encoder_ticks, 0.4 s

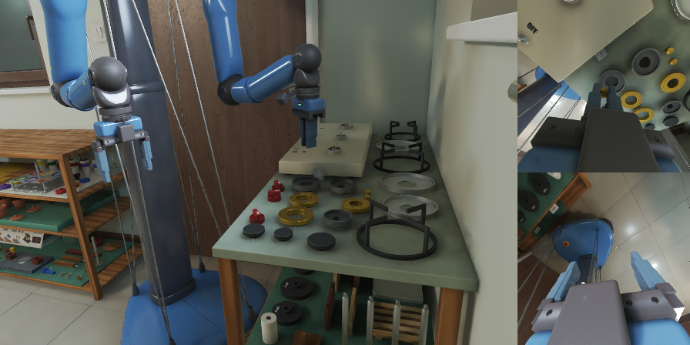R joints 2 -36 141 0 -105 -2, 215 -219 129, 0 0 -100, 0 -100 0, 94. L joints 2 -3 116 1 -113 69, 406 225 125, 0 -1 -100, 95 -32 0, 15. Torso joints 738. Base. Camera 1044 -543 384, -70 63 -32, 68 73 -7
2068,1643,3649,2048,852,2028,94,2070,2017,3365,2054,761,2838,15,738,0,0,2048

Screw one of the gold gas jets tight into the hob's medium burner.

2067,1643,3649,2048,852,2029,94,2272,2018,3364,2049,761,2821,0,738,0,0,2048
